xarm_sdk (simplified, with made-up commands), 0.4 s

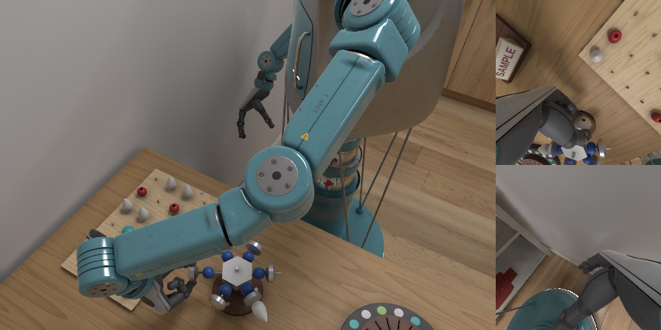R 195 -227 562, -16 77 -61, 78 -28 -56, 96, tips 15 -12 123, 21 106 124, 4 106 125. L 395 431 839, -67 -61 -41, -8 -49 87, 15, tips 15 -27 124, 15 -69 125, 7 -45 63. Base. Camera 333 858 1598, -7 -67 -74, -99 10 0
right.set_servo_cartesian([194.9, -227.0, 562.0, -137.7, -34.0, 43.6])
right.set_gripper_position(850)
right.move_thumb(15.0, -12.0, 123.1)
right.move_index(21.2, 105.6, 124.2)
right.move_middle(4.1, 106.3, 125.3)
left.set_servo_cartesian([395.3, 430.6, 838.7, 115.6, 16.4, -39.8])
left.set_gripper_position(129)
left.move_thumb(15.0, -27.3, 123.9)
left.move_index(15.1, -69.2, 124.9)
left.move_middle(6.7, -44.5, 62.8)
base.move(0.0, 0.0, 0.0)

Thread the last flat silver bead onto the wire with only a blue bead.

left.set_servo_cartesian([374.8, 433.6, 839.5, 115.5, 16.4, -39.8])
left.set_gripper_position(1)
left.move_thumb(15.9, -37.3, 121.0)
left.move_index(16.3, -59.4, 122.6)
left.move_middle(6.7, -44.6, 62.8)
